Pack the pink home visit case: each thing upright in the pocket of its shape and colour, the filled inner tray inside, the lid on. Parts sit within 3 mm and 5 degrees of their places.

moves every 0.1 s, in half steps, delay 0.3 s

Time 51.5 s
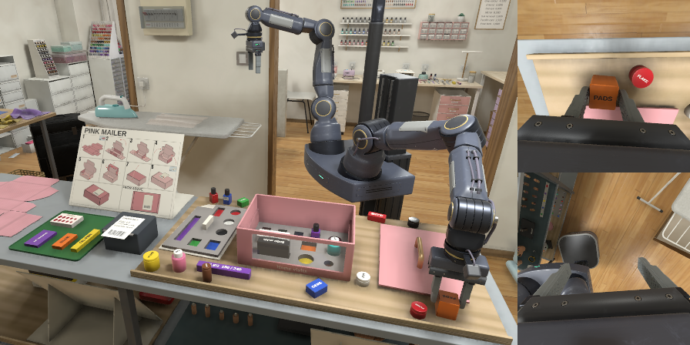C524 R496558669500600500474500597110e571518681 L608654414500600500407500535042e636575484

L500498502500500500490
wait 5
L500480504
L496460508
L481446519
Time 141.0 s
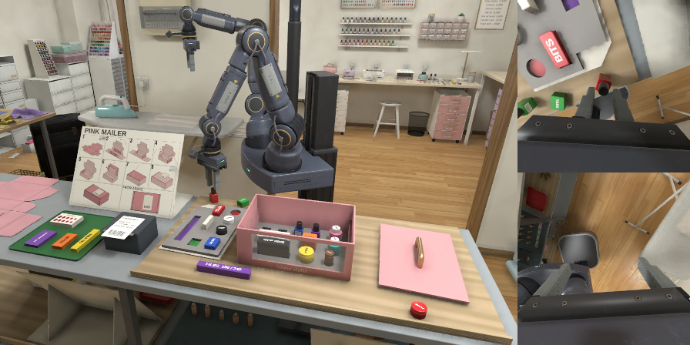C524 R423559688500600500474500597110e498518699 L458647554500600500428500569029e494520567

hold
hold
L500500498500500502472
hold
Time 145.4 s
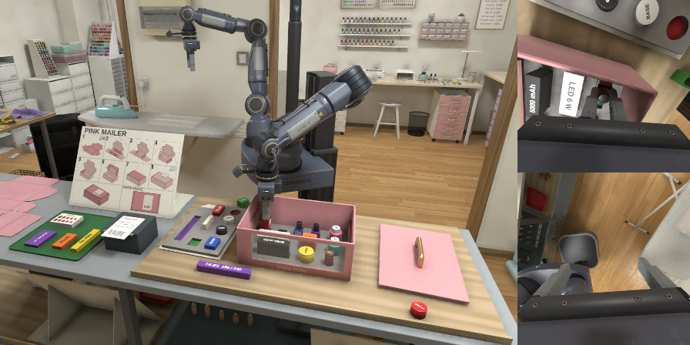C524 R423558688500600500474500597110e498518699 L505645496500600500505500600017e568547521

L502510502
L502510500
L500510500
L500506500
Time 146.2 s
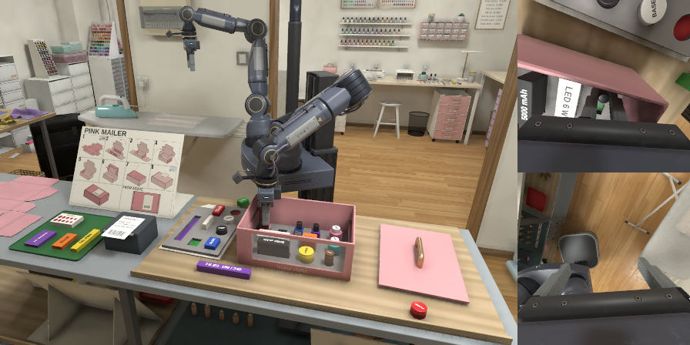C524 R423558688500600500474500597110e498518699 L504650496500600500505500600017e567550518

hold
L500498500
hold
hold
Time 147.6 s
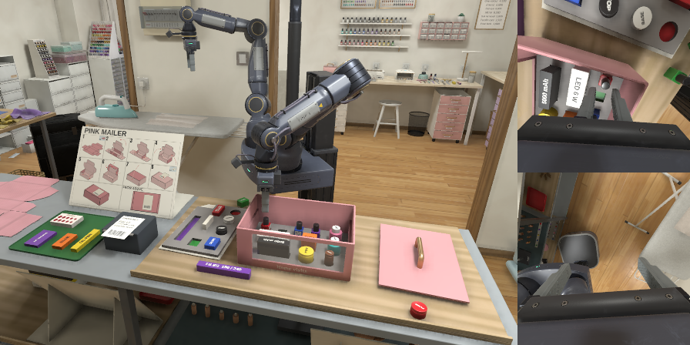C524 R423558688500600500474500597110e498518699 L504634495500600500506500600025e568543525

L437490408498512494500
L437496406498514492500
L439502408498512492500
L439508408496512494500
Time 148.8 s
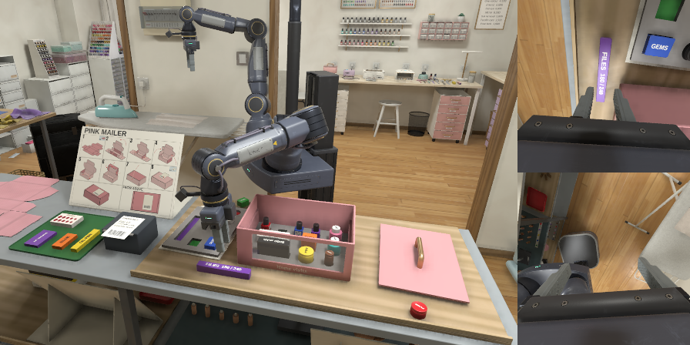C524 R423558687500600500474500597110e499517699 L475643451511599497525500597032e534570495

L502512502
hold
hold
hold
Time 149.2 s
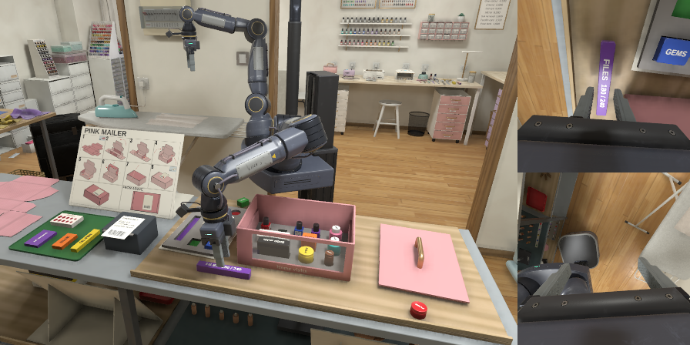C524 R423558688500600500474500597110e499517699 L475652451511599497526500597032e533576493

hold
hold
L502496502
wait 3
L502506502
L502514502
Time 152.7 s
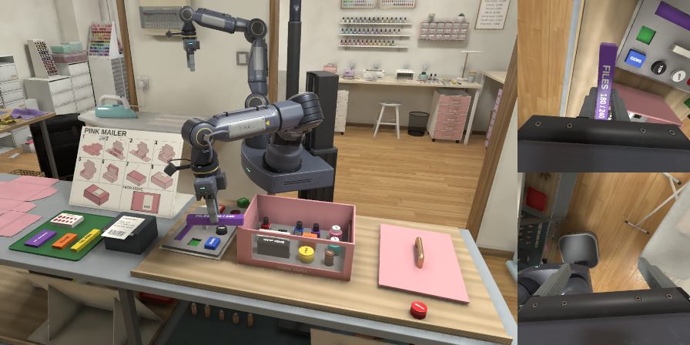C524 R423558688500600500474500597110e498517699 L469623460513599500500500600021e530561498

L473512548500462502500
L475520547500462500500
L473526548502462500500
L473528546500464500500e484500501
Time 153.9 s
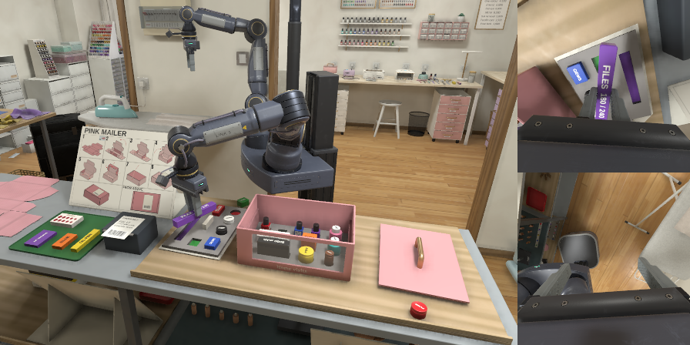C524 R423558688500600500474500597110e498518699 L451637490509599509424501565021e521560499

L475530543500464500500
L482536537500472500500e485526491
L486538527500480502500e491538485
L493532514500488502500e495530490
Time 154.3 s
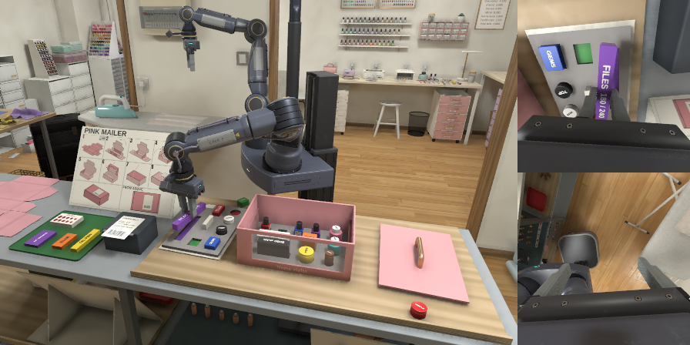C524 R423558688500600500474500597110e498518699 L445644499506599511409501542021e517565498

L498522506e498520494
L500510502e498510498
L502502502500500500500
hold
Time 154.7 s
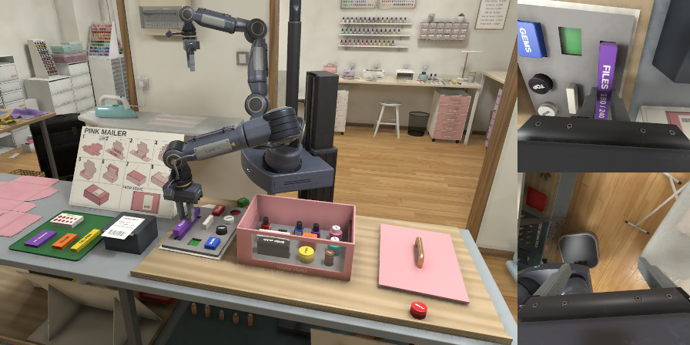C524 R423558688500600500474500597110e499518699 L442652504504599511404500529021e515570496

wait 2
L502502500
L502506500
L502510500
L502510500
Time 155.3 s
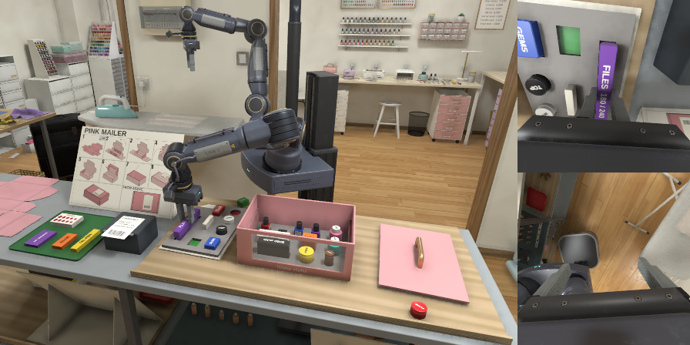C524 R423558688500600500474500597110e498518699 L442653504504599511404500529021e515572495

L502510502
L502508502
L502508502
L502506500500500500510
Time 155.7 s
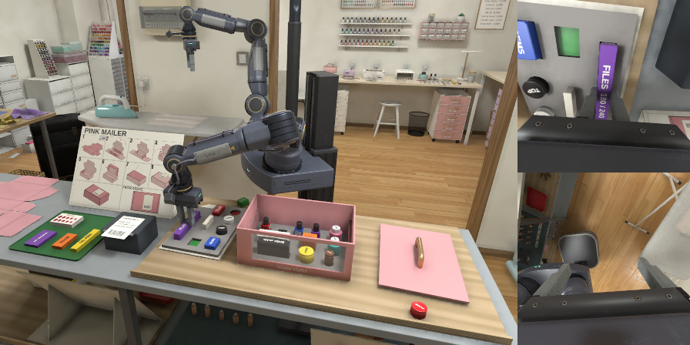C524 R423558688500600500474500597110e498518699 L442655504504599511404500529021e514573495

L502502500500500500508
hold
hold
hold
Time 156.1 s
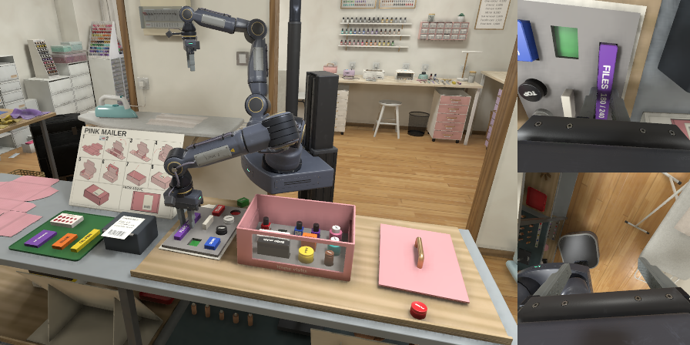C524 R423558688500600500474500597110e498518699 L442657504504599512404500529021e514574495

hold
hold
hold
L502482504
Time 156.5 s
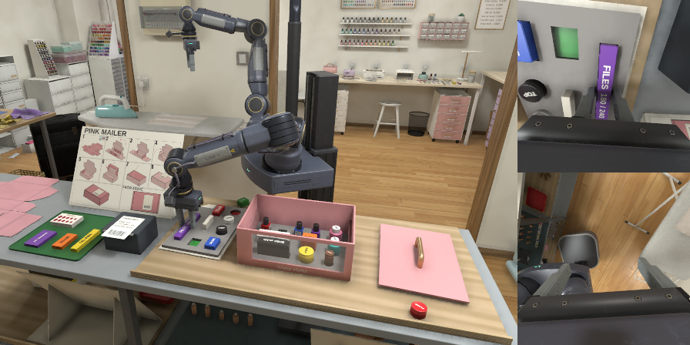C524 R423558688500600500474500597110e498518699 L442657504504599512404500529029e514574495

L508464508500504500500
L523458523498512502500
L538460538496520502500
L553470551496526502500
L560478562496530502500
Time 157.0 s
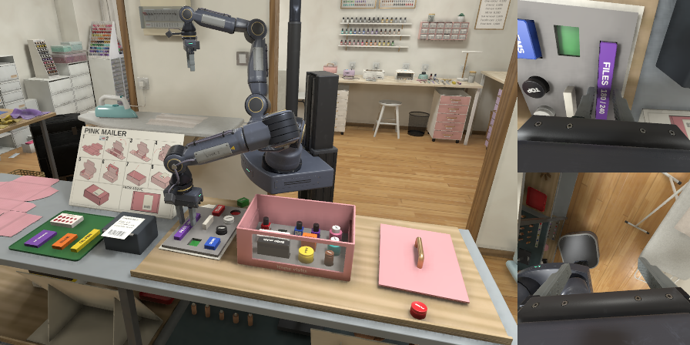C524 R423558688500600500474500597110e498518699 L442654505504599512405500530029e515572495

L564484564496532502500
L564484566496532504500
L564484564496532504500
L564484564496532502500
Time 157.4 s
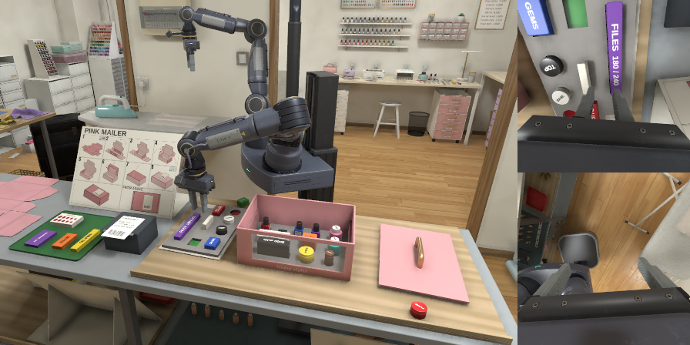C524 R423558688500600500474500597110e498518699 L453647515504600507412500547029e523563498

L562484564496530502500
L560484562498530504500
L549486549498526504500
L540490538500520502500
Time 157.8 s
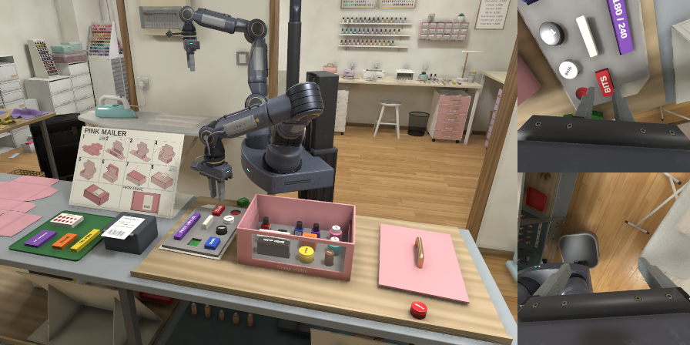C524 R423558688500600500474500597110e498518699 L468643531503600502428501570029e534552504

L526494528500514500500
L517496517500508500500
L508496508
hold
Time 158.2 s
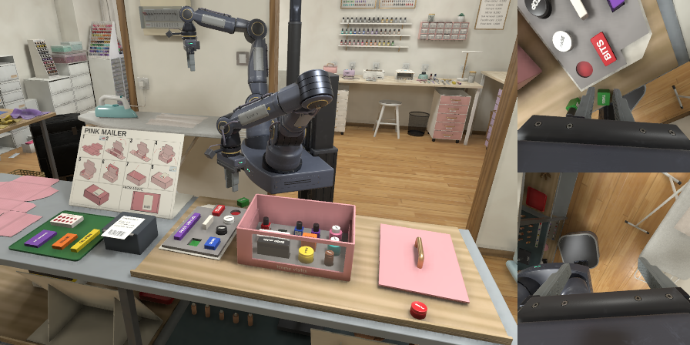C524 R423558688500600500474500597110e498518699 L477641540501600500441500580029e539548508

hold
L502500502
B499500500
B492504500
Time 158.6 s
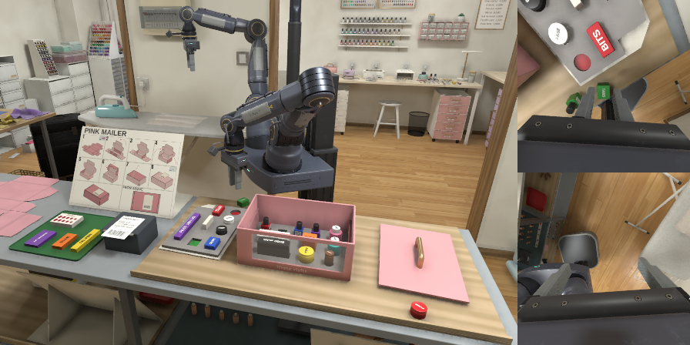C524 R423558688500600500474500597110e498518699 L479640542501600500444500583029e540547509

B479511500
L508498498500500502500 B466518500
B460521500
B462520499
B472515499
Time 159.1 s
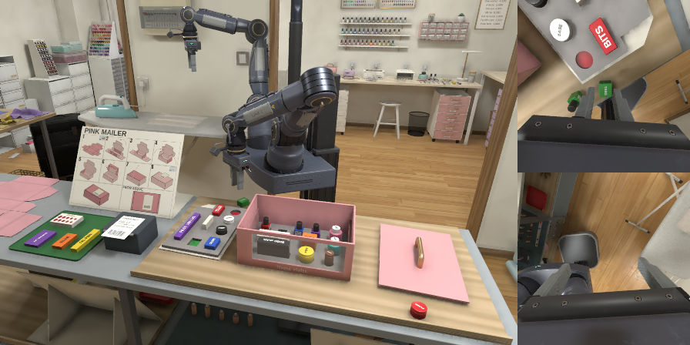C524 R429559687501600500474500597110e508518697 L485641542501600500443501583029e550546507

L492500502 B486508500
hold
hold
hold
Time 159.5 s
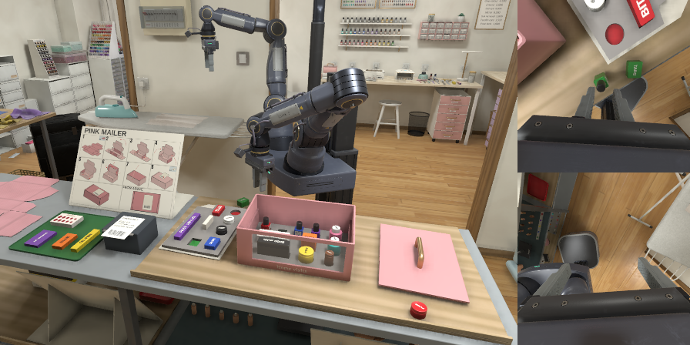C524 R446558683500600500474500597110e520518694 L501640538500600500444500583029e562547504

hold
L506506500
L506512502
L504512502
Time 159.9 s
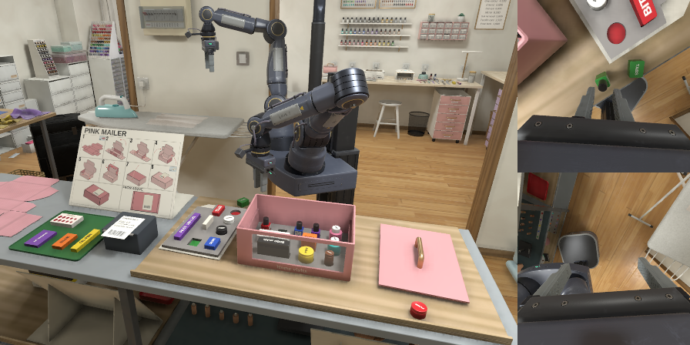C524 R445559683500600500474500597110e521518694 L501640537500600500444500583029e562547504

L504510500
hold
hold
hold
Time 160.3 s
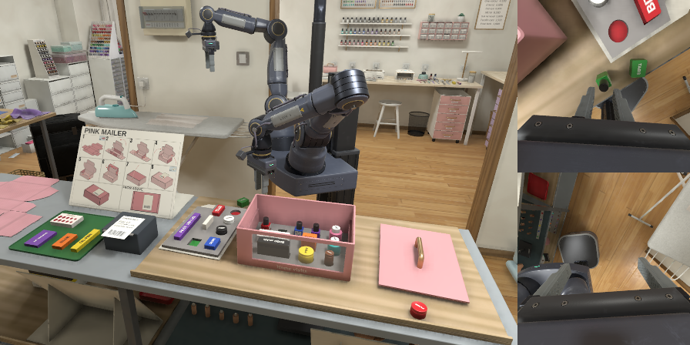C524 R446558683500600500474500597110e521518694 L502643538500600500444500583029e562547503

L500508502
L500520504
L500528504
L500530500
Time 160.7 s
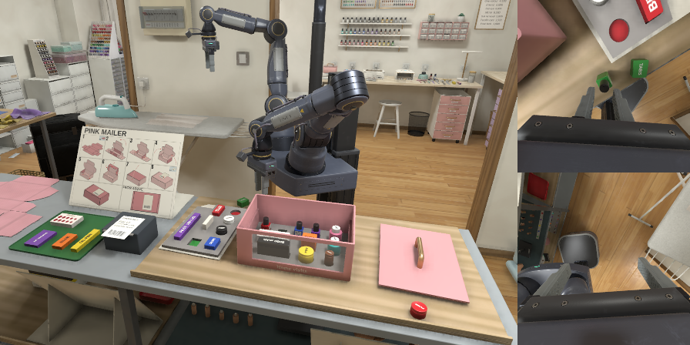C524 R446558683500600500474500597110e521518694 L502643537500600500444500583029e561548502

L502526500
L502518500
hold
hold
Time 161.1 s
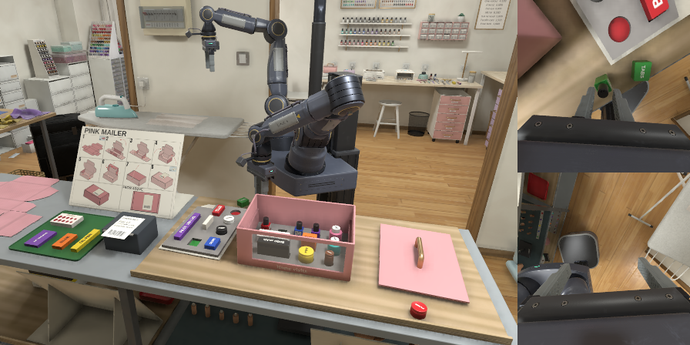C524 R446558683500600500474500597110e521518694 L502649538500600500444500583029e558551500

hold
L502500502500500500471
hold
hold
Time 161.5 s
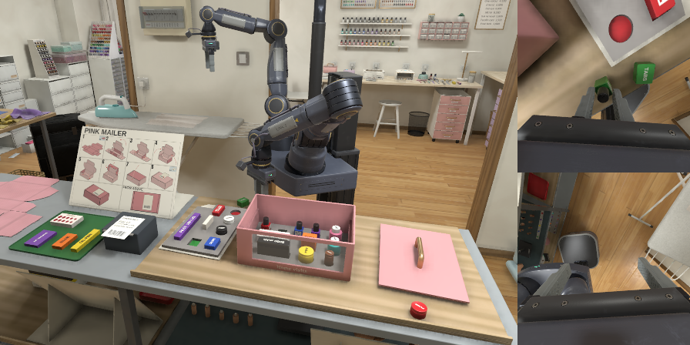C524 R446558683500600500474500597110e521518694 L502651538500600500444500583029e556553498

hold
hold
hold
hold
hold
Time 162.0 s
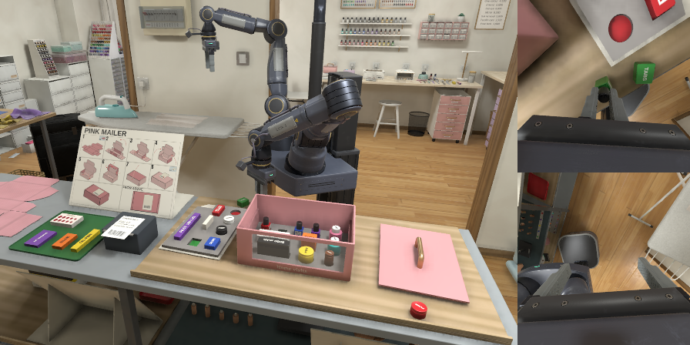C524 R446558683500600500474500597110e521518694 L502651538500600500444500583017e556553498

hold
hold
L502500498
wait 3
L502480500
L502458500
L502434502
L502416498e552458541
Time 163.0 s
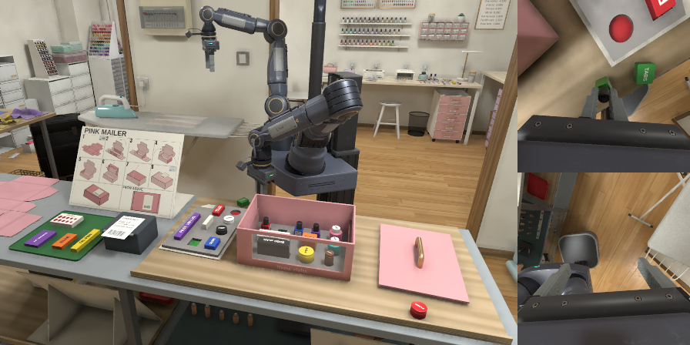C524 R446558683500600500474500597110e521518694 L502651538500600500444500583017e557553498

L507408484500498500500e568474538
L514406465500496500500e579496527
L521418443500492500500e579518515
L529428424500490500500e576530509
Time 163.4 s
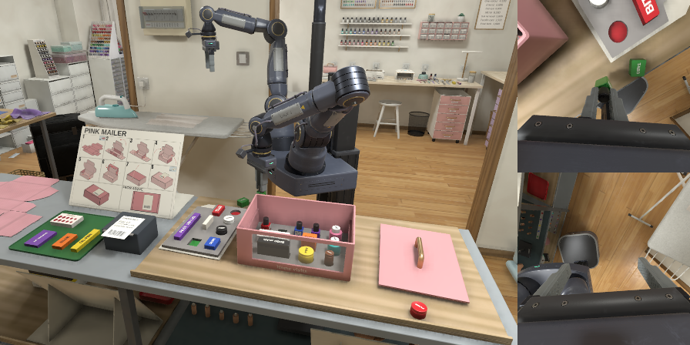C524 R446558683500600500474500597110e521518694 L502638537500600500444500583017e564545506

L531444412500488500500e564532506
L534454404500486500500e554528507
L536478402500486498500e542526506
L536502400498486498500e530526502
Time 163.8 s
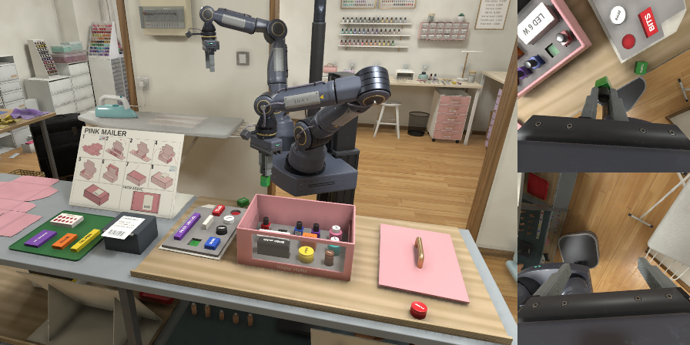C524 R446558683500600500474500597110e521518694 L507619523499600500439500579017e585549510

L531538410498488500500e522528495
L524568431498492500500e515532487
L517588455498494500500e507538480
L508594474e501540476
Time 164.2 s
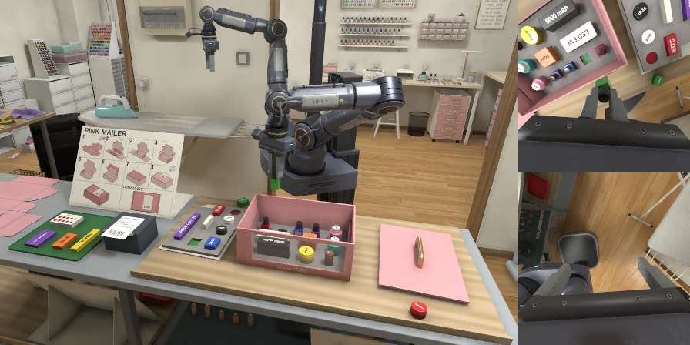C524 R446558683500600500474500597110e521518694 L513615505500600501432499573017e591553511

L505584486e497536478
L502566494e497530482
L502546498500498500500
L502526502
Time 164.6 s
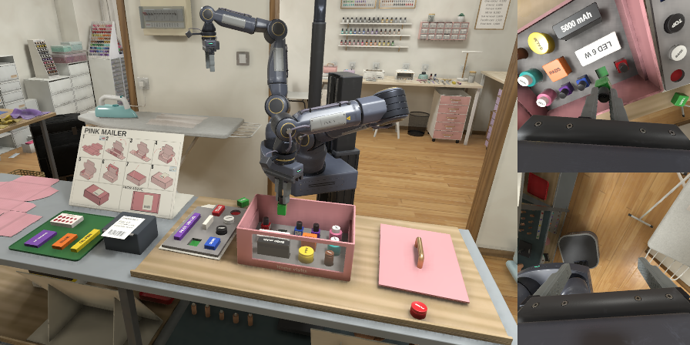C524 R446558683500600500474500597110e521518694 L517635494500600500428500570017e593563506

L502512502
hold
hold
L500500502
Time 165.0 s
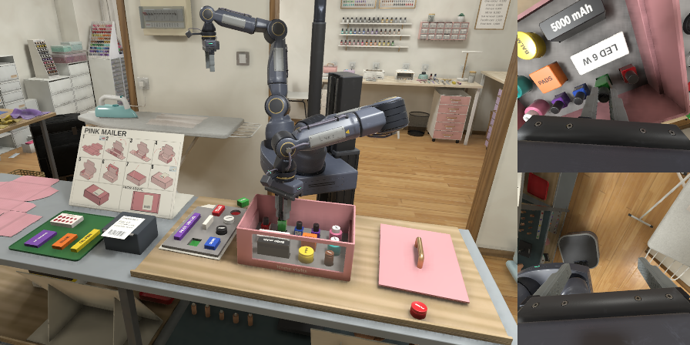C524 R446558683500600500474500597110e521518694 L517643493500600500428500569017e592566504

L500504502
L500508502
L500510502
L500510502
L502510500
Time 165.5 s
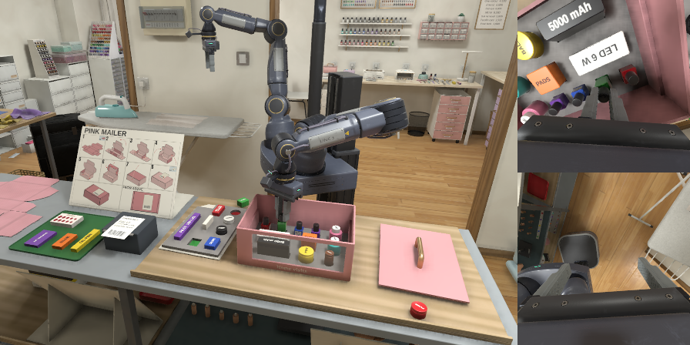C524 R446558683500600500474500597110e521518694 L517644493500600500428500569017e592566504

L502510500
L500510502
L500508502
L502506500
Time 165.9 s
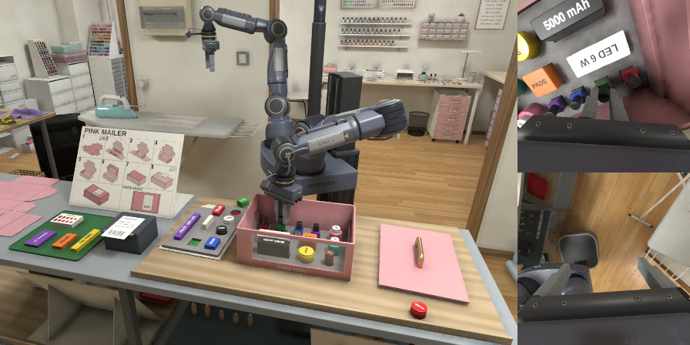C524 R446558683500600500474500597110e521518694 L517647493500600500428500569017e592567503

L502506500500500502510
L502504502500500500508
hold
L500500500
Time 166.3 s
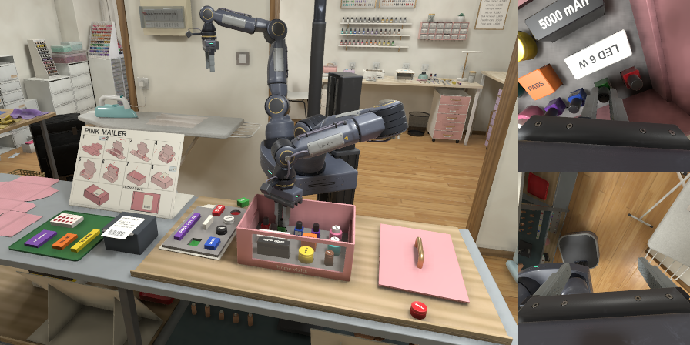C524 R446558683500600500474500597110e521518694 L517649493500600500428500569017e592568502

hold
hold
hold
hold
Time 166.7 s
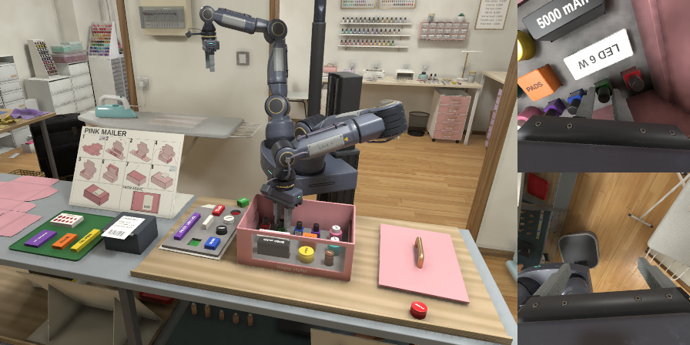C524 R446558683500600500474500597110e521518694 L517650493500600500428500569025e591569502

hold
L502478502
L502456500e509482513
L511438491498500502500e517476523
L523430477498498502520e524472531
L545440455498496502500e536480536
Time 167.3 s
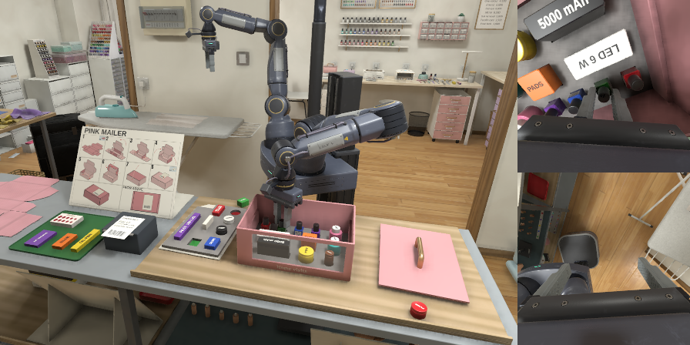C524 R446558683500600500474500597110e521518694 L517648493500600500428500569025e592568503

L560458433498496504500e544498535
L571470424496494504500e544508533
L575474418496494504500e538510528
L575476420496494502500e529510522
